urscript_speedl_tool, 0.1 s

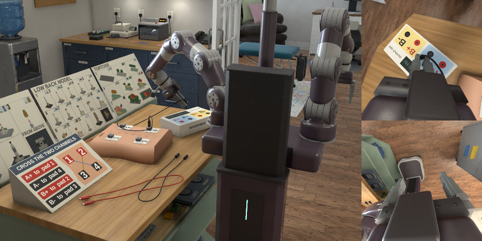R 667 546 1733, 0 100 0, 92 0 -40, 94. L 17 658 2001, 65 75 6, -23 27 -93, 12. Base. Camera 1600, 0 35 94, 100 0 0

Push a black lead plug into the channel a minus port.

speedl(in_tool([0.000, 0.000, 0.000, 0.00, 0.00, 0.00]), a=5) # right
rq_move(0) # right
speedl(in_tool([0.052, 0.060, 0.044, -0.22, 0.06, -0.87]), a=5) # left
rq_move(255) # left
set_base([0.000, 0.000, 0.00])
